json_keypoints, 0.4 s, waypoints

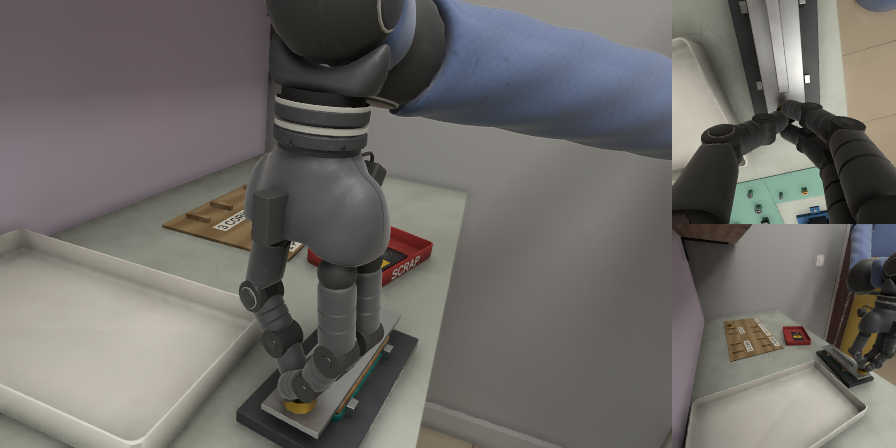R 887 41 82, 0 0 -100, -69 72 0, 0, tips 0 -7 176, 15 6 178, -15 6 178. Base. Camera 919 308 318, -16 -91 -39, -99 13 11
{"arm": {"points": [887.4, 40.4, 201.9, 893.9, 33.5, 81.9, 880.1, 48.0, 82.0], "thumb": [0.0, -6.5, 175.6], "index": [15.2, 5.9, 177.5], "middle": [-15.2, 5.9, 177.7]}, "base": [0.0, 0.0, 0.000]}

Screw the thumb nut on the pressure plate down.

{"arm": {"points": [887.3, 40.5, 197.6, 893.8, 33.6, 77.5, 880.0, 48.0, 77.6], "thumb": [0.0, -5.8, 175.4], "index": [15.2, 4.9, 177.2], "middle": [-15.2, 5.1, 177.6]}}
